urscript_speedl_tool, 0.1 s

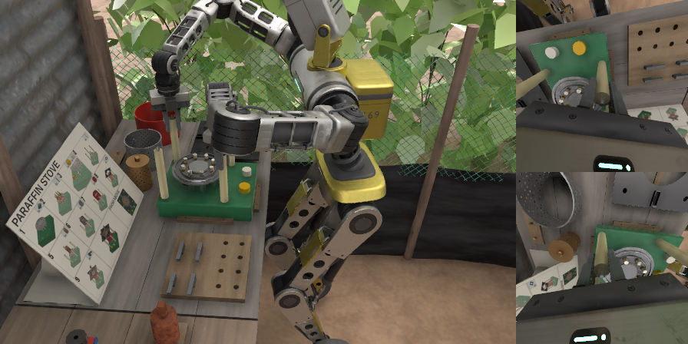R -256 765 1237, 0 100 0, 96 0 26, 22. L -93 763 1049, 0 100 0, -43 0 -90, 22. Base. Camera 947, 0 60 80, 100 0 0

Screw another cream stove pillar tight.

speedl(in_tool([0.000, 0.000, 0.000, 0.00, 0.00, 0.00]), a=5) # right
rq_move(218) # right
speedl(in_tool([0.000, 0.000, 0.000, 0.00, 0.00, 0.00]), a=5) # left
rq_move(220) # left
set_base([0.000, 0.000, 0.00])
